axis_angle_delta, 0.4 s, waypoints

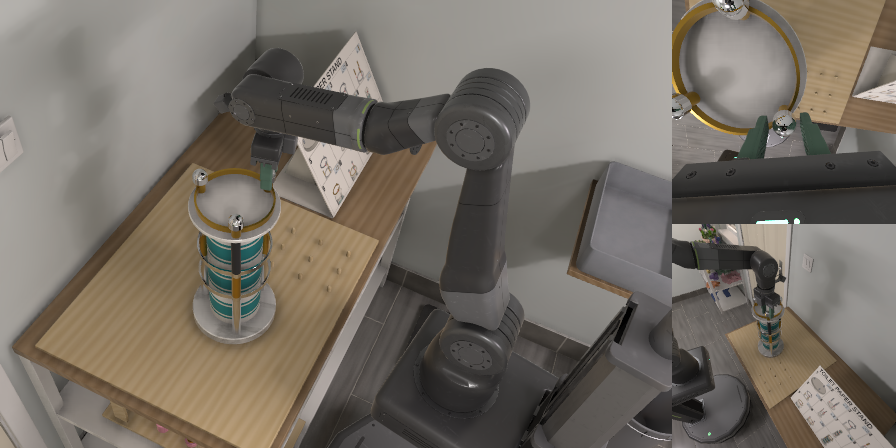R 528 -16 1154, 0 0 -100, 40 -92 0, 37. Base. Camera 39 702 2066, 27 -58 -76, -83 -54 11

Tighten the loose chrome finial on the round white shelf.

position: 0.0 0.0 -0.3; rotation: 0.00 0.00 1.00 47.2
base: 0.0 0.0 0.0
